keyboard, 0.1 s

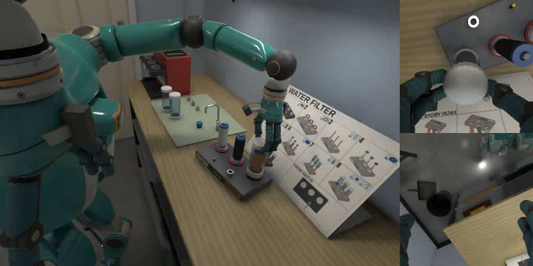R -132 221 163, 0 100 0, 4 0 100, 126, tips 0 -75 146, 12 74 147, -12 74 147. L 208 400 557, 0 100 0, -19 0 98, 43, tips 0 30 145, 12 -31 146, -12 -29 147. Base. Camera 571, 3 56 83, 100 -5 0

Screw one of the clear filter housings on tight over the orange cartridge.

L> e11 x15
